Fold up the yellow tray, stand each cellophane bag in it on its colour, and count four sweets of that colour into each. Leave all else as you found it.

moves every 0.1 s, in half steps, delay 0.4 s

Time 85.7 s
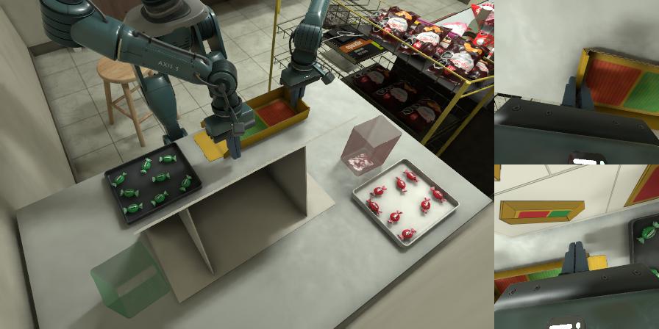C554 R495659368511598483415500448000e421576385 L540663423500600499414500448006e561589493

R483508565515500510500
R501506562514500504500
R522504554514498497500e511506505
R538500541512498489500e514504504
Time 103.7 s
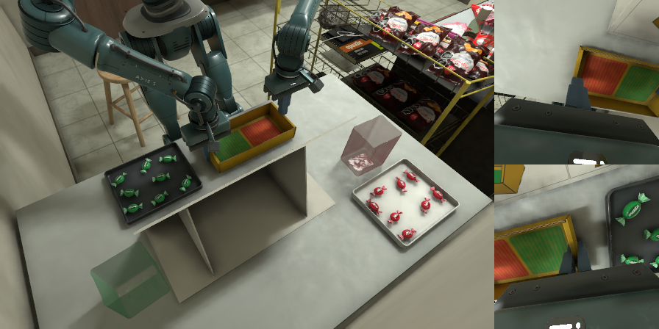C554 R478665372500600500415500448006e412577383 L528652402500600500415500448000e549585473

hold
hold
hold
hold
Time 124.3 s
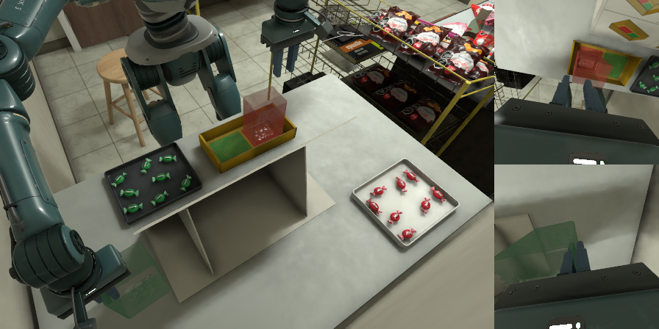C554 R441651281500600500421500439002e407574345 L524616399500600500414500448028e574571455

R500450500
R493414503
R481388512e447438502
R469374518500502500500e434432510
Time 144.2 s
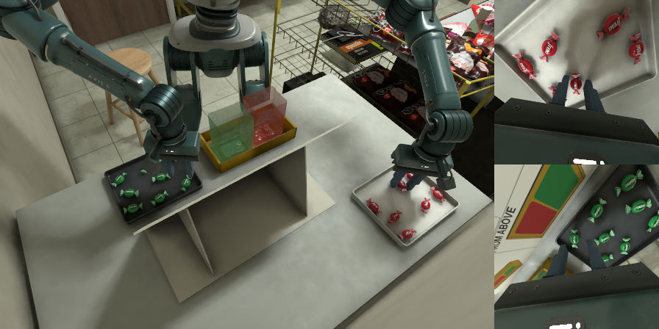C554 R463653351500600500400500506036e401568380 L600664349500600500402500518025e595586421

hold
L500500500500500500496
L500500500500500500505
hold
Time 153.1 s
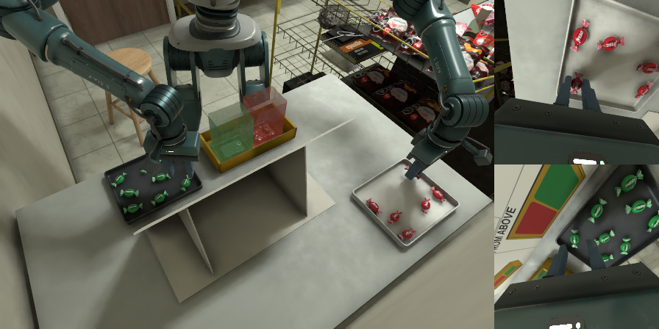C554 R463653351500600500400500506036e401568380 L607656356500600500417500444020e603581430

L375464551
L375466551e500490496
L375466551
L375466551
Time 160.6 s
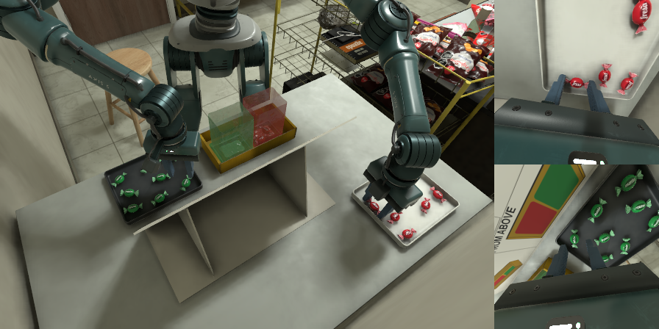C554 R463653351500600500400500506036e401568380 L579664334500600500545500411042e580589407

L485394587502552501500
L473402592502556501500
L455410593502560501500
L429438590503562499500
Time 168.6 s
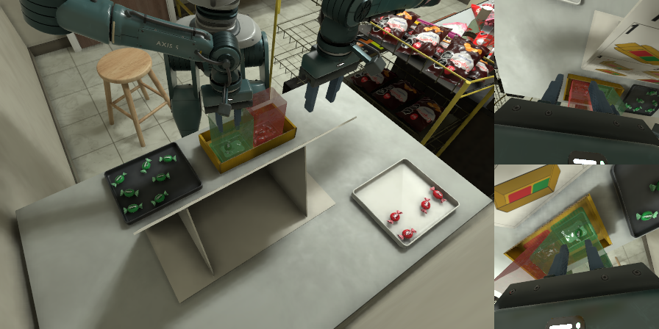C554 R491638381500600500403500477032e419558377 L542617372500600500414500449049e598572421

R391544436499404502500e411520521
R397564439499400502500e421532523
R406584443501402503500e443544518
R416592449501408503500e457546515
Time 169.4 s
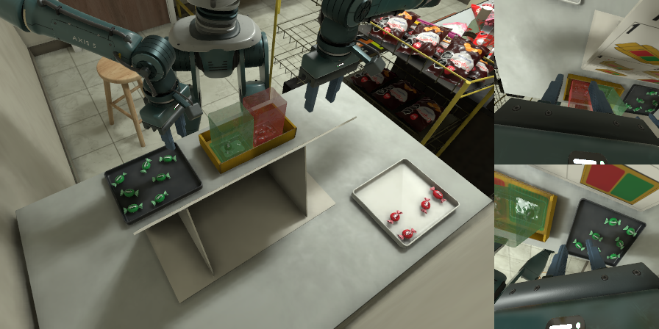C554 R457641360500600500472500404036e389563384 L542616372500600500414500449049e598572421

hold
R500498500
hold
hold
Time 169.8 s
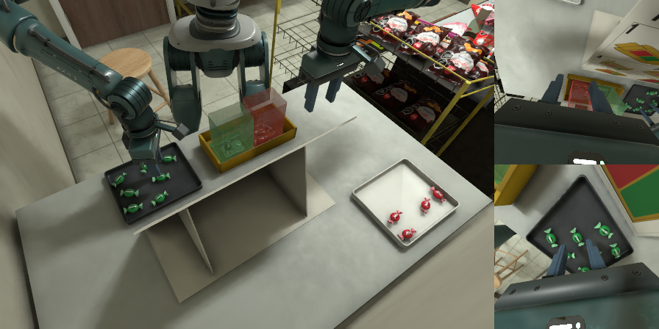C554 R448653355500600500508500400036e386567385 L542616372500600500414500449049e598572421

R500520500500502500500
R500540500500506500500
R500552500502506501500
R501548498500506500496
R501532498500504500500
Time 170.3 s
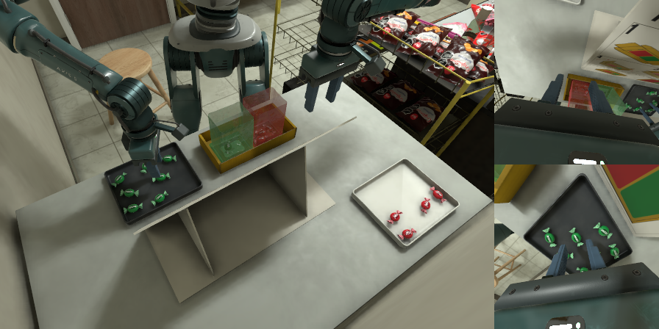C554 R448653355500600499508499400036e387568385 L542616372500600500414500449049e598572421

R501514498500502500496
hold
R500500500500500500496
hold
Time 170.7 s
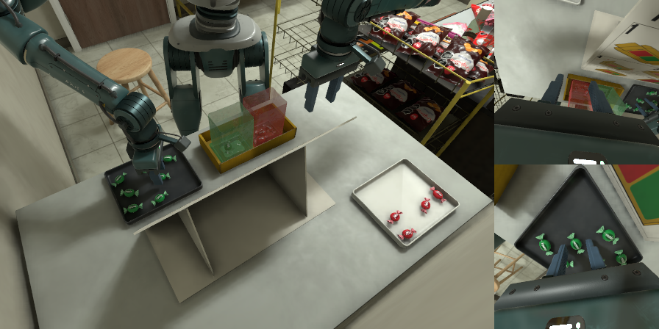C554 R448663355500600500504500400032e389573384 L542616372500600500414500449049e598572421

R500500500500500500496
R500500500
R500494500500500500496
R502468501
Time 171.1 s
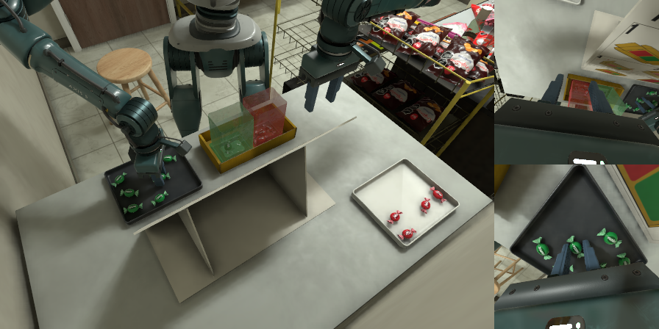C554 R448664355500600500503500400024e389573384 L542616372500600500414500449049e598572421

R508438505500504500496e493462500
R535418523500520500500e503452495
R564410538500534500505e519456488
R584412551501542498500e538462484 Le500498500
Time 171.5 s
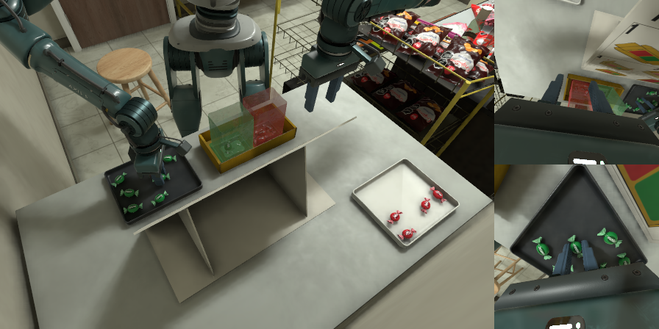C554 R448663355499600500504500400020e389572385 L542616372500600500414500449049e598572421

R593416555501548498500e553462479
R596422558500550500500e561462479
R596426558500550500500e571462481
R597440559501550498500e579468484
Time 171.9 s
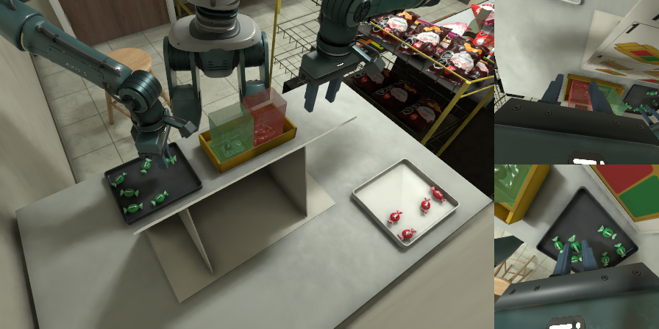C554 R457645360500600500487500401020e392563383 L542616372500600500414500449049e598572421

R597462559501546498500e587480486
R577500547501534498500e573500489
R547538530500522500500
R521574511500512500500
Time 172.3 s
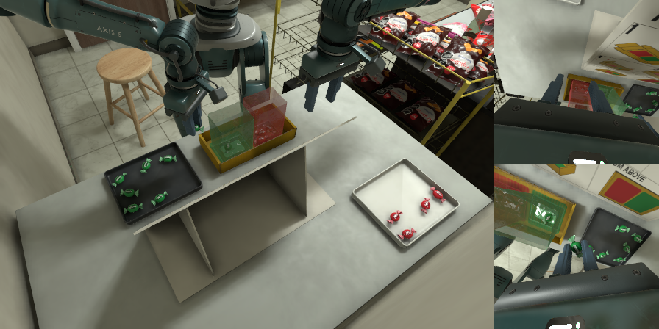C554 R477629372500600499453499412020e407555379 L542617372500600500414500449049e599572421

R505598503
R500604500
R500592500501500498515e512550500
R500560500
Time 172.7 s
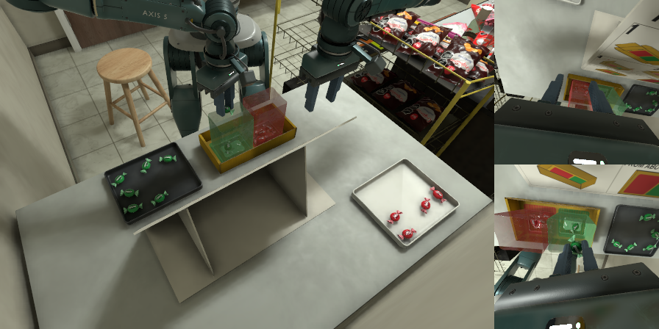C554 R491631381500600500435499424020e419558377 L542616372500600500414500449049e599572421

R498530499
R498512499
hold
hold
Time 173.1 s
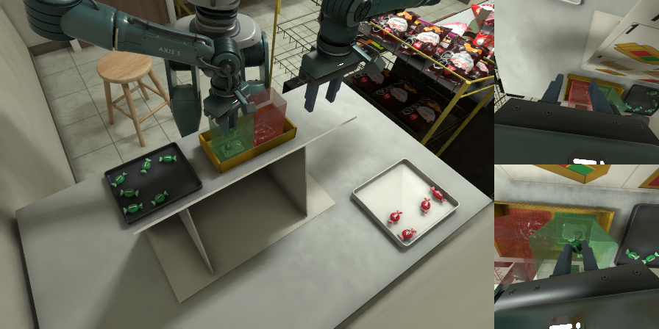C554 R491651381500600501434500425025e422569377 L542617372500600500414500449049e599572421

hold
hold
hold
R500470500
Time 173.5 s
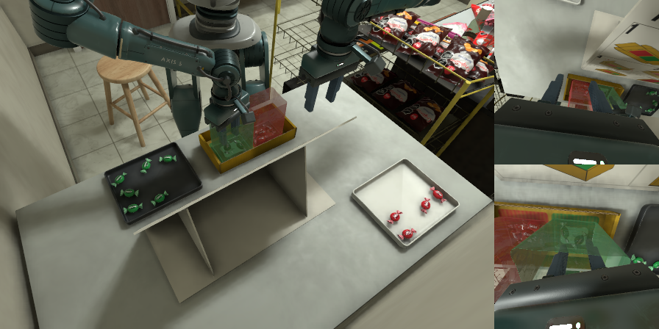C554 R491654381500600500434500425035e422570377 L542616372500600500414500449049e599572421

R500436500
R500402500
R497388501500498500500e482432503
R482400495500490500500
R460428489499480502500
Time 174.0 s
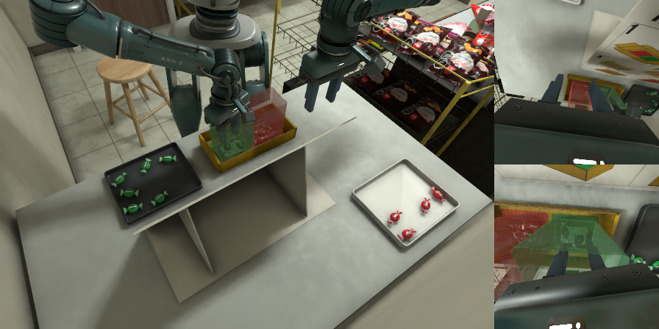C554 R491650381500600500434500425035e421566376 L542616372500600500414500449049e599572421

R424470478500464500500
R395508471502450501500
R386544470502442501500e402520523
R395566471499440502500
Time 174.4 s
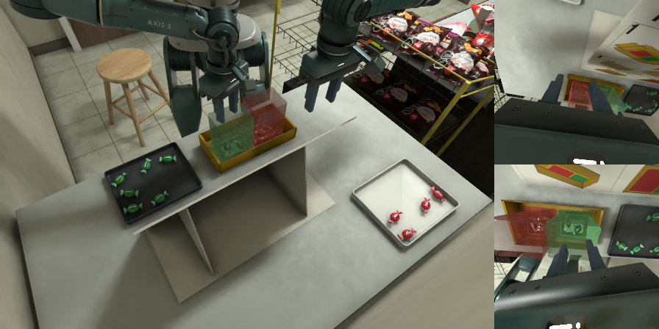C554 R489629380500600500438500422035e414555378 L542617372500600500414500449049e599572421

R409584475499442502500
R419594479499444502500
R434584482500452500500
R449564487500464500500
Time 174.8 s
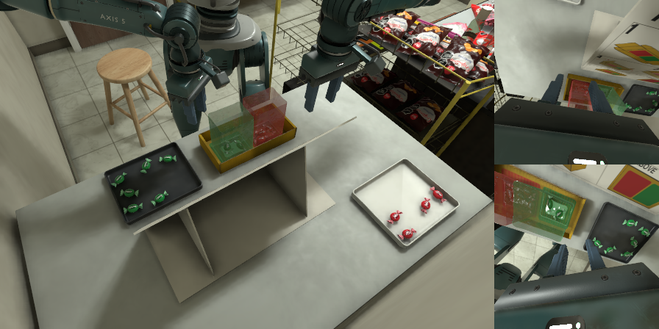C554 R468632374500600500469500405035e394558382 L542616372500600500414500449049e599572421

R474534493499480502500
R492512497
hold
hold
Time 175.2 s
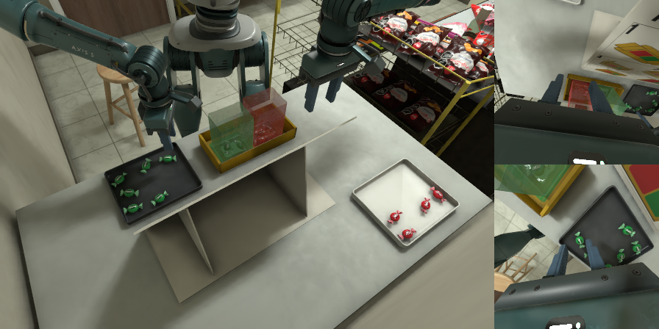C554 R452650370501600500506500400035e384566387 L542616372500600500414500449049e599572421

R500506500500478500507e501494498
R500514500500456500500
R500520500500444500500
R502526501500446500500
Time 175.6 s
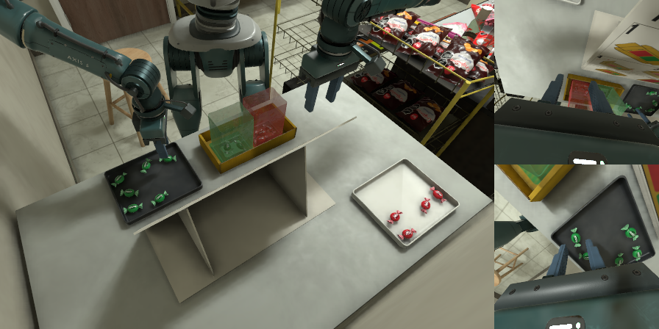C554 R450653370500600500512500401035e384567387 L542616372500600500414500449049e599572421

R500538500500462500500
R500546500500480500496
R500536500
R500516500500500500496
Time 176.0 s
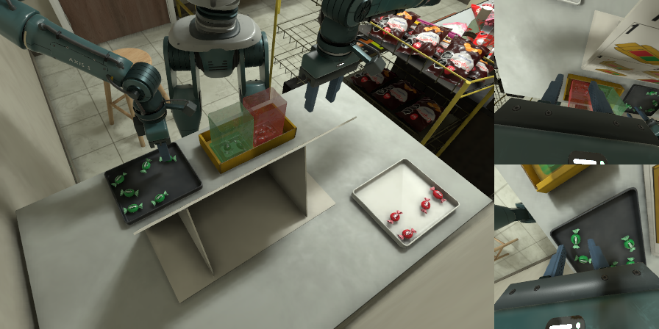C554 R450656370500600500541500409042e385568386 L542616372500600500414500449049e599572421

R500504500500502500496
hold
R500500500500500500496
hold
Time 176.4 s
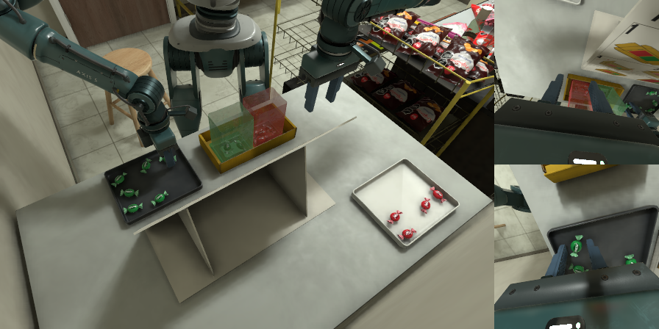C554 R450663370500600500553500415037e387571385 L542616372500600500414500449049e599572421

R500498500500500500496
hold
R500500500500500500496
hold
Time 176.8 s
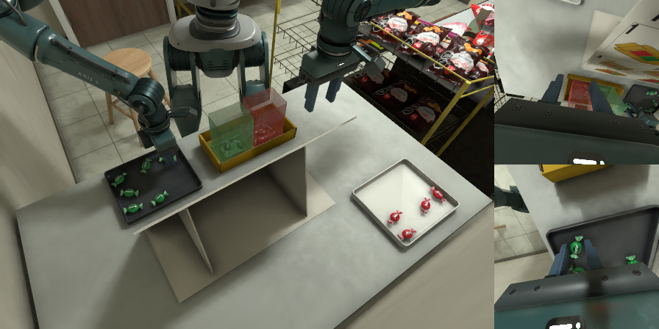C554 R450664370500600500552500415030e387572385 L542616372500600500414500449049e599572421

R500500500500500500496
hold
R500496500500500500496
R502472501500498500500e498476499
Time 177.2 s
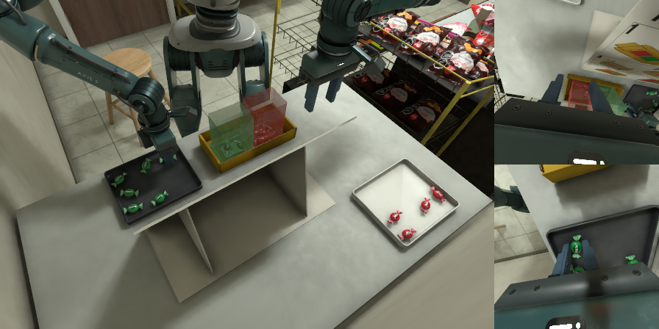C554 R450664370500600500552500415022e387572385 L542616372500600500414500449049e599572421

R509442501500492500496
R533418507500470500500
R560408517500444500500
R582406524500426500500
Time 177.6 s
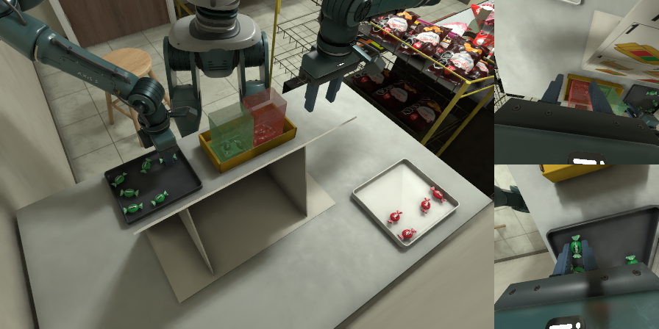C554 R450663370500600500553500415020e387570385 L542616372500600500414500449049e599572421

R591412525502416501500
R594416527502412501500e576458477
R597422526500412500500e583456482
R599442527500416500500
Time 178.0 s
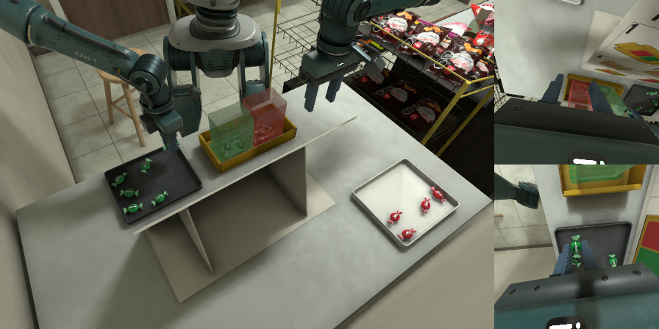C554 R459646372500600500574499433020e392560383 L542616372500600500414500449049e599572421

R595468525500424500500
R569508518500446500500
R537546509498472499500
R512578503499490497500
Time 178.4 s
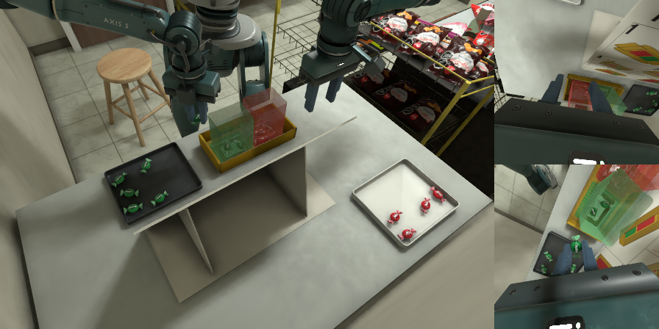C554 R479629377500600500599500489020e409552379 L542617372500600500414500449049e598572421

R504596500e519550496
R500598500
R500586500500500500513
R498558499
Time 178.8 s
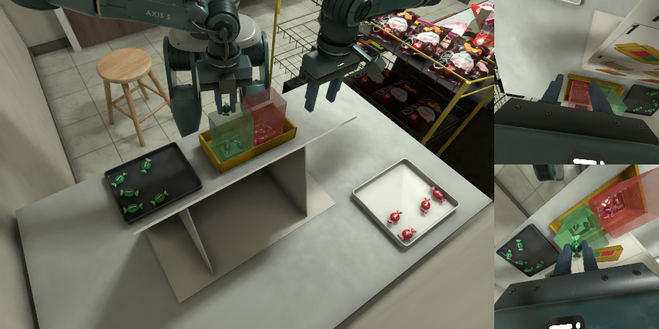C554 R491632381500600500597500522020e419558377 L542616372500600500414500449049e598572421

R498530499
R500510500
hold
hold
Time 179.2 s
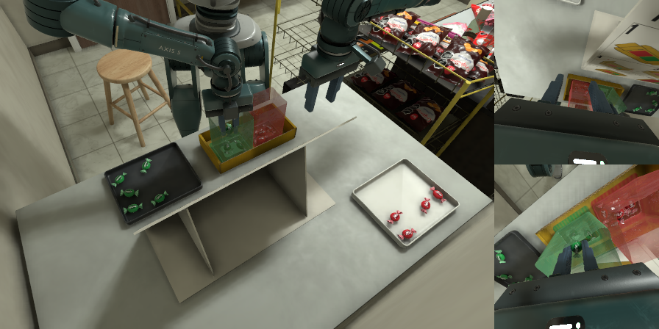C554 R491651381500600501597500523029e422568377 L542616372500600500414500449049e599572421

hold
hold
hold
hold
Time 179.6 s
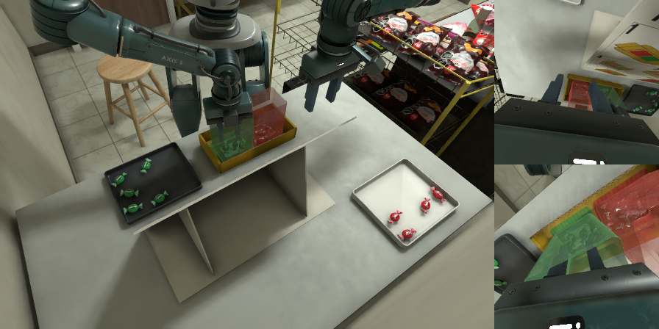C554 R491654381500600500597500523033e422569377 L542616372500600500414500449049e599572421

R500470500
R500438500
R500404500e486442500
R498388499500500500503e483430504
R489398495500502500500
